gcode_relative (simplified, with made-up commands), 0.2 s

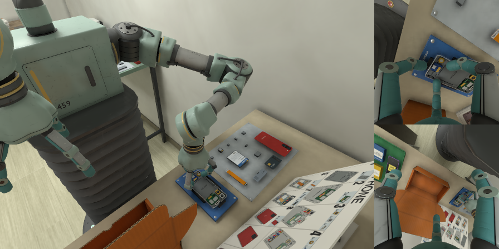R 312 -120 299, 0 0 -100, 0 100 0, 142, tips 0 -82 147, 71 41 147, -71 41 147. L 388 179 19, 0 0 -100, 51 86 0, 43, tips 0 29 134, 25 -14 134, -25 -14 134. Base. Camera 684 -86 608, -57 48 -66, 67 75 -4

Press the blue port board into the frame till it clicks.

T2 G91 G1 X-0.1 Y1.0 Z11.3 A1.2 B0.7 C0.0 S73.3
T2 M100 (thumb) 0.0 11.0 10.2
T2 M100 (index) 5.4 -3.8 7.0
T2 M100 (middle) -5.4 -3.8 7.0
